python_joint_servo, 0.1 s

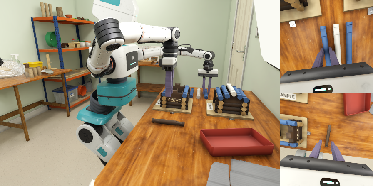R joints 130 48 -112 113 -62 88 -118, 389 -207 159, 0 0 -100, -3 -100 0, 40. L joints 99 36 -108 62 102 -82 -68, 590 304 22, 0 0 -100, -100 3 0, 23. Torso joints 216. Base. Camera 489 -1011 404, -28 92 -29, 96 28 -2
right.servo_j([2.270, 0.834, -1.958, 1.978, -1.089, 1.539, -2.063])
right.gripper.move(0.040)
left.servo_j([1.727, 0.632, -1.879, 1.084, 1.787, -1.437, -1.183])
left.gripper.move(0.023)
torso.move(0.216)
base.move(0.000, 0.000, 0.000)

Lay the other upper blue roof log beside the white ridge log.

left.servo_j([1.726, 0.632, -1.880, 1.086, 1.786, -1.435, -1.182])
left.gripper.move(0.039)
